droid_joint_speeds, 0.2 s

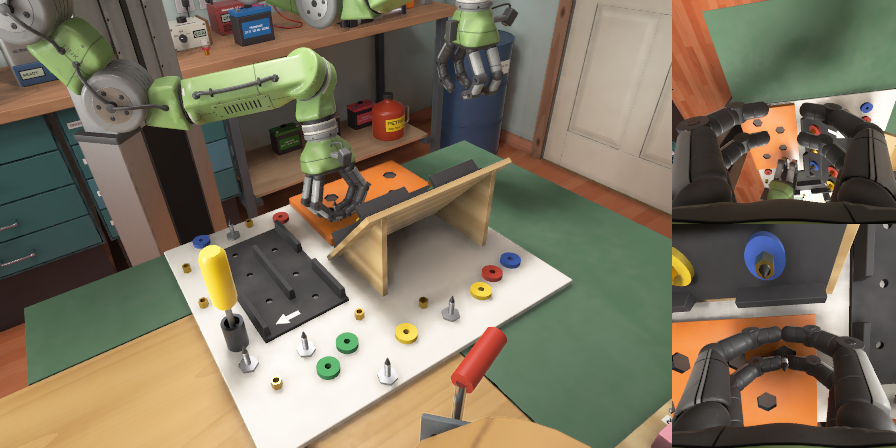R joints -24 -42 60 79 129 108 -58, 393 -137 41, 22 -21 -95, -68 -73 0, 0, tips 18 -9 130, 18 4 130, -18 10 131, -18 -9 131. L joints -14 21 44 51 115 154 -100, 584 70 204, 1 0 -100, 65 -76 0, 30, tips 18 23 131, 18 -23 131, -18 -23 131, -18 23 131. Torso joints 811. Base. Camera 636 -791 529, -29 76 -59, 95 31 -7

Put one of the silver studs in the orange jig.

[-0.01, 0.00, 0.01, 0.00, -0.01, 0.02, 0.00, 1.00, 0.000, -0.009, 0.000, 0.000, 0.010, 0.000, 0.000, 0.005, -0.001, 0.000, -0.005, 0.004, 0.00, 0.00, 0.01, 0.00, 0.00, 0.00, 0.00, 0.76, 0.000, 0.000, 0.000, 0.000, 0.000, 0.000, 0.000, 0.000, 0.000, 0.000, 0.000, 0.000, 0.000, 0.000, 0.000, 0.00]
